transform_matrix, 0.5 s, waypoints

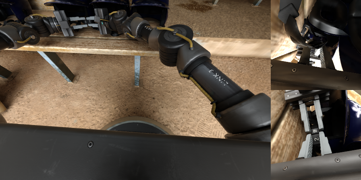R 711 300 55, 33 93 -16, 30 6 95, 18. L 702 331 56, 50 -86 -10, 30 6 95, 22. Head 4 59. Camera 118 5 323, 51 3 -86, 7 -100 0
right matrix: -0.895 0.297 0.332 0.711 0.364 0.060 0.929 0.300 0.256 0.953 -0.162 0.055; gripper: 0.018
left matrix: 0.810 0.299 0.504 0.702 0.511 0.063 -0.858 0.331 -0.288 0.952 -0.102 0.056; gripper: 0.022
head: 0.067 1.029

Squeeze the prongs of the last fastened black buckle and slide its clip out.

right matrix: -0.895 0.297 0.332 0.716 0.365 0.060 0.929 0.292 0.256 0.953 -0.162 0.053; gripper: 0.012
left matrix: 0.812 0.297 0.503 0.698 0.508 0.065 -0.859 0.338 -0.288 0.953 -0.098 0.057; gripper: 0.000
